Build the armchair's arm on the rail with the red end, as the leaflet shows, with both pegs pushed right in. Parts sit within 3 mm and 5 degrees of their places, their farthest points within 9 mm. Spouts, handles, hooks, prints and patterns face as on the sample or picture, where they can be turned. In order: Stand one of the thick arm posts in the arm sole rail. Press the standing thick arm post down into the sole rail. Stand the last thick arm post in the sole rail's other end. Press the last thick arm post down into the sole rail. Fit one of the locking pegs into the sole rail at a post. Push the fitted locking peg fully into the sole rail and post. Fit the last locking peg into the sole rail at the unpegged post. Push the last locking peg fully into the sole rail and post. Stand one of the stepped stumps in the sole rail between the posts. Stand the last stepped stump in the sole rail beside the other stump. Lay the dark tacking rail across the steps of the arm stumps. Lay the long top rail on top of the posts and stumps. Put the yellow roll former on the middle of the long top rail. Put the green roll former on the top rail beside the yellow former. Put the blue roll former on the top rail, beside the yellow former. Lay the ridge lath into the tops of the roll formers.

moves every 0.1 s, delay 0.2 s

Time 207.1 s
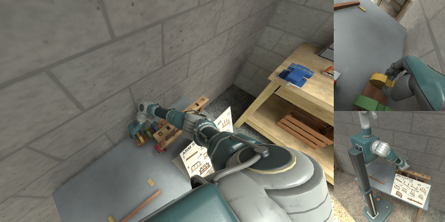C556 R455699333503600495422499437015t515528625i524558626m506558626r490541566l479539559e527616309 E473556

R499496499t503526490i498489495m499490494l501500497
R499489498i498487495m500488494r500500497e507496505
R500482498l501501498
R500477499r500500497l501500498
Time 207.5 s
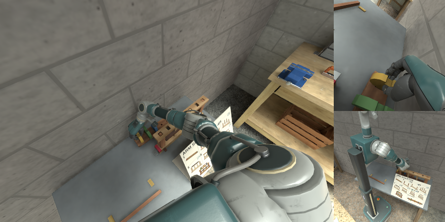C556 R455698332503600495422499437012t515532624i524559625m506559625r491540563l479539557e529615309 E473556

R500476499r499500497l500500498
R500476499
R500482499r500501497l500500498
R500492499
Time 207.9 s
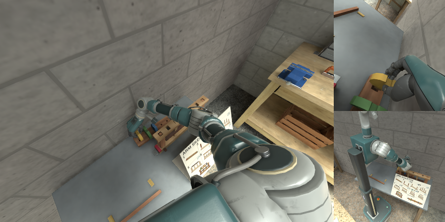C556 R455687333503600495422499437012t515532624i525559625m507559625r490540559l479540554e534613312 E473556

Rr500501498l500501498
hold
hold
R500484499r500501499l500501499
R501468499501499500500
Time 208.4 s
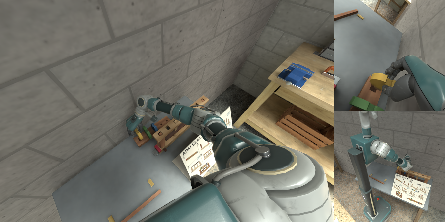C556 R455686333503600495422499437012t515532624i525559625m507559625r490541557l478541552e535613312 E473556

R503456500
R505451500e517484513
R509447502e518481514
R513448502
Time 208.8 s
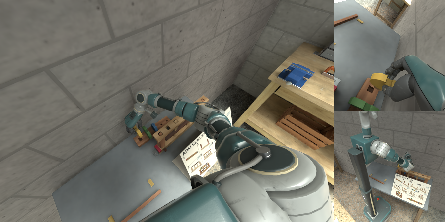C556 R456671333503600496423500436012t515532624i525559625m507559625r490542556l478541551e542608317 E473556

R519450503500499500500
R524453504
R532459506
R539466508499499500500
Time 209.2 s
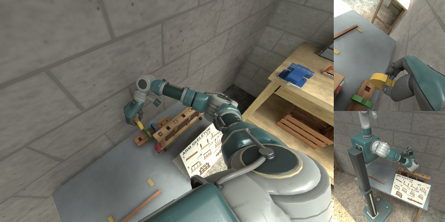C556 R463649335503600497424500436012t515532624i525559625m507559625r490542556l478541551e552600321 E473556

R545475510
R548484511500499499500
R550493511
R551498511500499500500e534484490
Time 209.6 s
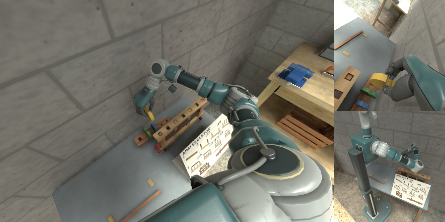C556 R480636339502600496424499435012t515532624i525559625m507559625r490542556l478542551e567593320 E473556

R551501511500499500500t504524491r499501499e533483489
R551504512
R550508511500499499500
R546512510
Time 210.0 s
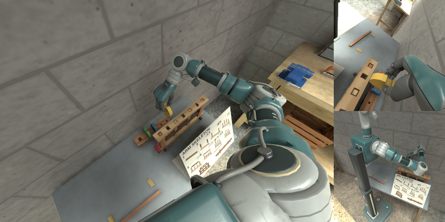C556 R502636345502600496425499434012t516532624i525559625m507559625r490543556l478542551e581586315 E473556

R533516507
R519518503500499500500
R508512500
hold
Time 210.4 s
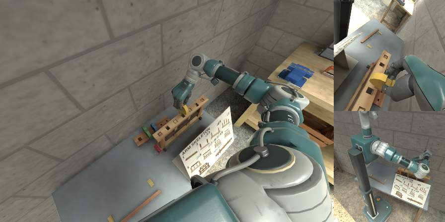C556 R520643350502600496426499433012t516532624i525559625m507559625r490543556l478542551e587585311 E473556

hold
hold
R500507499
R500515499
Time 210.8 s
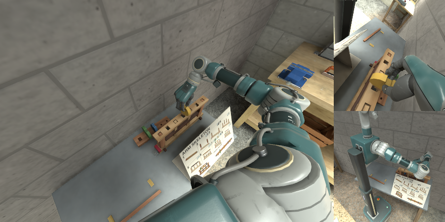C556 R521644350503600496426499433012t516532624i525559625m507559625r490543556l478542551e587585311 E473556

R500516499500499500500
R499511499
R499506498
hold
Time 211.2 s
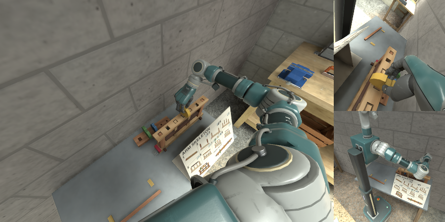C556 R521649351503600496426499432012t516532624i525559625m507559625r490543556l478542551e586587311 E473556

hold
hold
R500506499
R500511499
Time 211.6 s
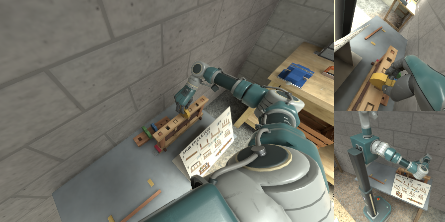C556 R521650351503600496426499432012t516532624i525559625m507559625r490543556l478542551e586588311 E473556

R500510498
hold
hold
hold
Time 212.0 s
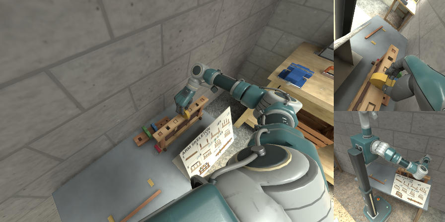C556 R521653351503600496426499432012t516532624i525559625m507559625r490543556l478542551e585589311 E473556

Rt502513496i498493498m499494497
Rt500501500i500499500m500499500
Rt500499500i500501500m500501500
Rt500498500i500502500m500502500
Rt500499500i500502500m500502500
R499500499t500498500i500503500m500503500
Rt500493500i500508500m500508500r500499504l500499503
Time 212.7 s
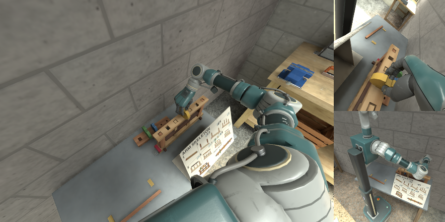C556 R521654351503600496426499432017t516529624i525561626m507561625r490543556l478542551e585589311 E473556

Rt500494500
Rt499496500i499506500m499506500r500498507l501498506
Ri499502500
R500494498r500500504l500500503
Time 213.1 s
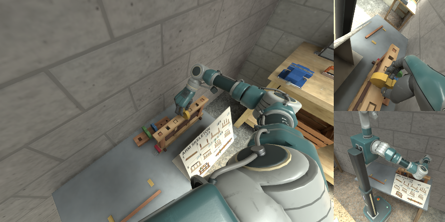C556 R521654351503600496426499432030t516524624i525568626m507568625r490542559l478541554e585589311 E473556

R500484498r500500502l500500502
R500475499r500500502
R500472499
R499478498r500500502l501500501
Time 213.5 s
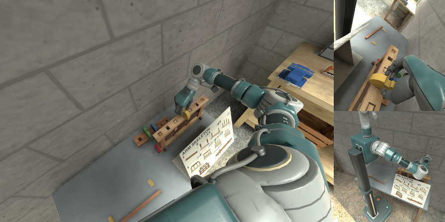C556 R521649351503600496426499432031t515523624i524570626m506570625r490541564l478540558e586587311 E473556

R499489498r500499501
hold
hold
R491489498t500499500i500502500m500502500
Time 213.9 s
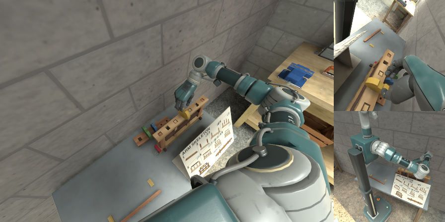C556 R521642351503600496426499432031t515523624i524570626m506570625r490540566l479539559e587585311 E473556

R479478496500501500500
R464479494e486501511
R452486492500501500500t500499500e477506515
R445492491500501500500
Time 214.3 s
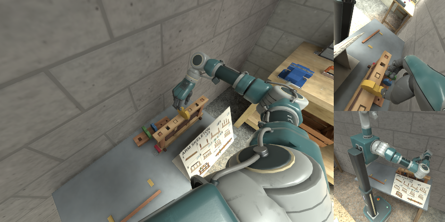C556 R515636350503600496426499433034t515523624i524571626m506572625r490540566l479539559e584585314 E473556

R445496490500501500500
R446504490500501500500
R449512491
R454524492500501500500
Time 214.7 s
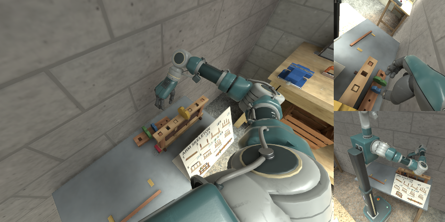C556 R492634346503600496425499434034t515522624i524571626m506572625r490540566l479539559e569591320 E473556

R461535494
R469544494501501500500
R477548495501502500500
R484551496
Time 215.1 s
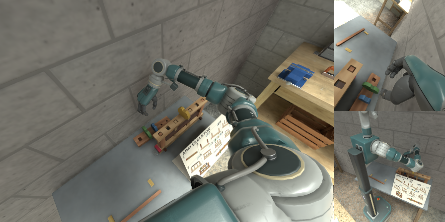C556 R474646343504600495424500435034t515522624i524571626m506572625r490540566l479539559e555599321 E473556

R489553497
R492551497500501501500e481514493
R495548497
R497541499
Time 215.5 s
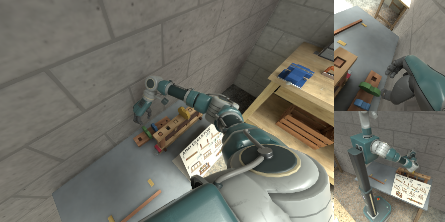C556 R467672342503600495423499436034t515522624i524571626m506572625r490540566l479539559e546606317 E473556

R499532498
R500517498
R500505499
hold
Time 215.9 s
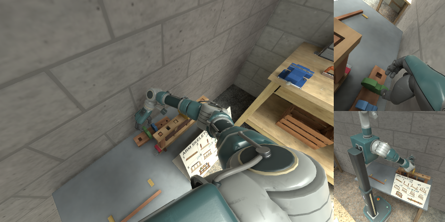C556 R466686341503600495423499436034t515522624i524571626m506572625r490540566l479539559e540610314 E473556

hold
hold
hold
R499514498500501499500
R499529499
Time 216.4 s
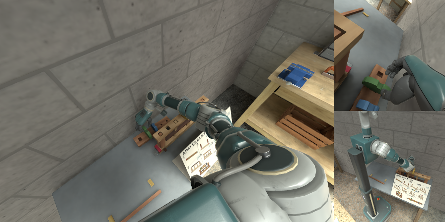C556 R466687342503600496423499437034t515522624i524571626m506572625r490540566l479539559e540610314 E473556

R499532498
R499525498
R500514498
R500504499
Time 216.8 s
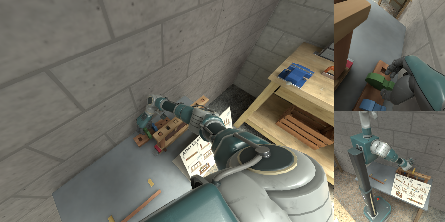C556 R466699342504600495422500437034t515522624i524571626m506572625r490540566l479539559e532613312 E473556

hold
hold
Rt500503500i500497500m500497500
Rt500505500i500494500m500495500
hold
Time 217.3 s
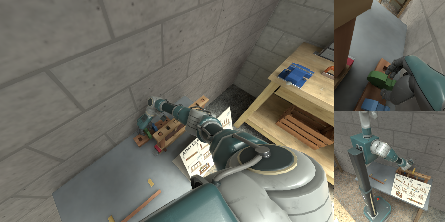C556 R466700342503600495422500437034t515522624i524571626m506572625r490540566l479539559e531613311 E473556

Rt500504500i500494500m500495500
Rt500504500i500494500m500495500
Rt500504500i500494500m500495500
Rt500504500i500494500m500495500
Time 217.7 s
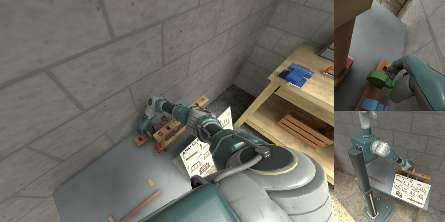C556 R466700342504600496422500437023t515527624i524565626m506566625r490540566l479539559e531613311 E473556

Rt500504500i500494500m500495500
Rt500499500i500499499m500495500
Rt500502500i499497499m500499500
Rt501512497i499494498m500496498r500501499l500500499
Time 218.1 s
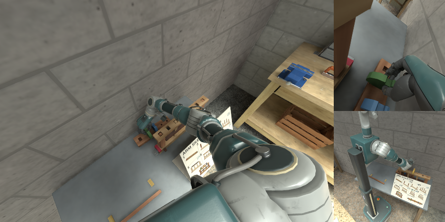C556 R466699342503600496422500437015t515530625i524559626m506560626r490540566l479539559e531613311 E473556

Rt502522493i498490497m499493496r500500497l500500497
R500498498t503527489i498487495m499489494
R500493498t503526490i497486495r500500497
R500486499i497485494m500488494r500500497l501501498
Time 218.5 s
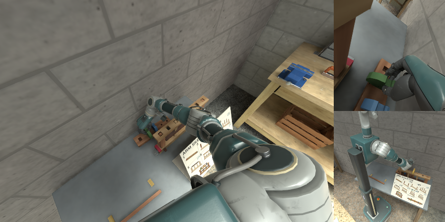C556 R466700342504600495422500437013t515531624i524559626m506560625r490540564l478540557e531613311 E473556

R500479499l501501498
R500476499r500500497l501501498
R500476498
R499478499r500501497l500500498
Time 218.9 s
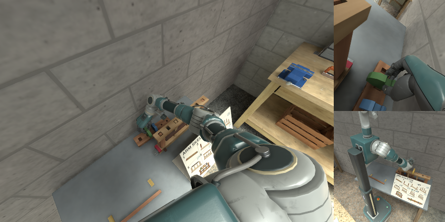C556 R466692342503600496422500437012t515532624i524558626m507559625r490540560l479540555e537612313 E473556

R499486499
hold
Rr500501498l500501498
hold
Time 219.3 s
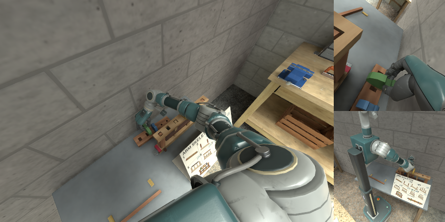C556 R466686342504600496422500437012t515532624i524558626m507559625r490541558l478541553e540611314 E473556

R500497498
R500485498r500502499e507493506
R500471499
R501459500
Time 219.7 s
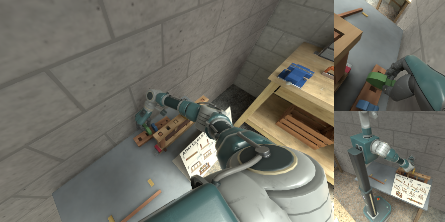C556 R466683342504600495422500437012t515532624i524558626m507559625r490542556l478542551e542610315 E473556

R502453498500499499500
R504449497
R506448496
R509449495
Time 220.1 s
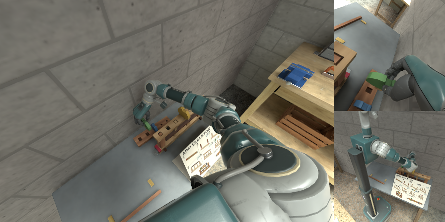C556 R467661341504600496423501436012t515532624i524558626m507559625r490543556l478542551e549604319 E473556

R513450494
R520454492499499499500
R527461489e529482501
R536474486e538483495
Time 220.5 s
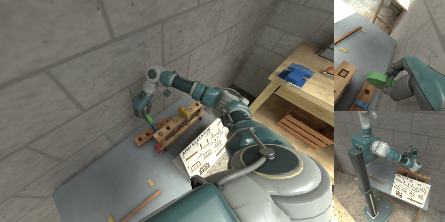C556 R473642339505600495423501436012t515532624i524558626m507559625r490543556l478542551e558597321 E473556

R544489483
R545503482499499500500
R541512484
R528519489499499499500
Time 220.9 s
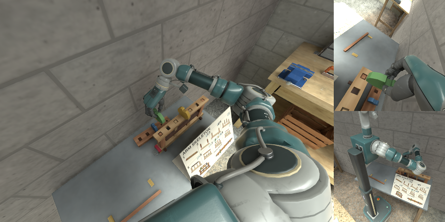C556 R491636333505600495424500435012t515532624i524558626m507559625r490543556l478542551e576591317 E473556

R514520493
R504514496
hold
hold
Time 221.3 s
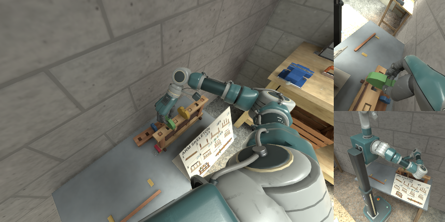C556 R499644331506600494424500435012t515532624i524558626m507559625r490543556l478542551e582590312 E473556

hold
R500507498
R500515498
R500516498500501500500
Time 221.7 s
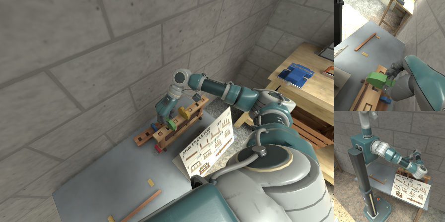C556 R499645331506600494424500435012t515532624i524558626m507559625r490543556l478542551e582591312 E473556

R500511499
R500506499
hold
hold
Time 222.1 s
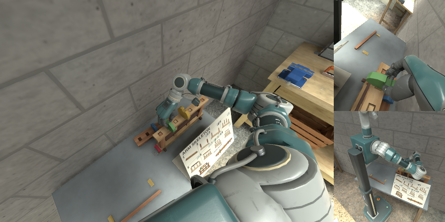C556 R500650331505600494424500435012t515532624i524558626m507559625r490543556l478542551e582593311 E473556

hold
R499507498
R499512498t504526490i498486495
R500510498
hold
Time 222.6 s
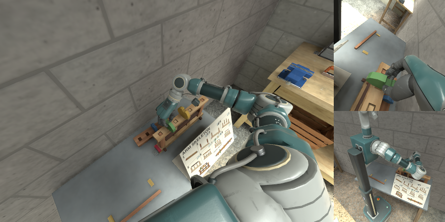C556 R499652331505600494424500436012t515532624i524558626m507559625r490543556l478542551e581593311 E473556

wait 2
Rt502514496i498493498m499494498
Rt500501500i499500500m500499500
Rt500499500i500501500m500501500
Rt500499500i500502500m500502500
Rt500499500i500502500m500502500
